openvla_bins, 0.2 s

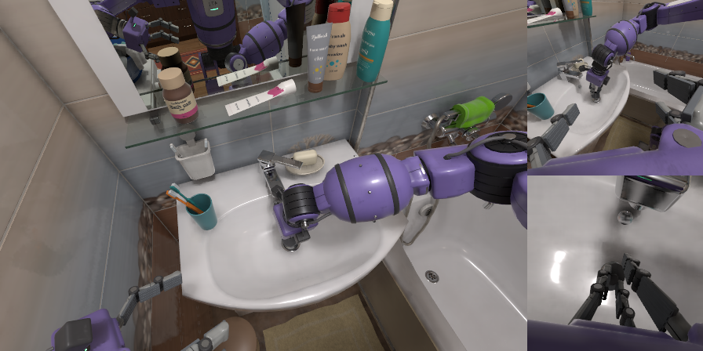R 77 158 739, 0 40 92, 94 -30 13, 15. L -92 192 366, 76 -21 62, 65 33 -68, 128. Camera 1541, -10 -64 -76

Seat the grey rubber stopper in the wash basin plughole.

128 131 131 128 128 128 24 128 128 128 128 128 128 255
